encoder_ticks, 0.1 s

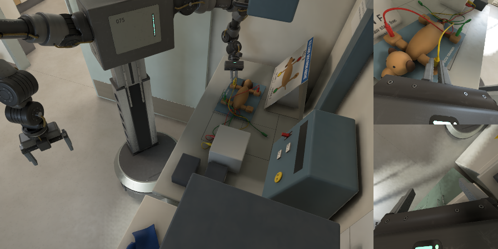R joints -36 125 18 117 -56 15 138, 420 -474 1129, 0 0 -100, 0 100 0, 110. L joints 11 81 -119 89 68 20 -115, 207 531 887, 70 -44 -55, -53 -85 0, 12. Torso joints 878. Base. Camera 1101 -345 1873, -56 35 -75, 52 86 1
1634,3476,2252,3376,1405,2216,3619,110,2173,2970,696,3061,2816,2272,743,12,878,0,0,2048

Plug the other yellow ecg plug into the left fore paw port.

1633,3475,2252,3376,1406,2215,3618,110,2170,2970,696,3061,2822,2272,741,32,878,0,0,2048
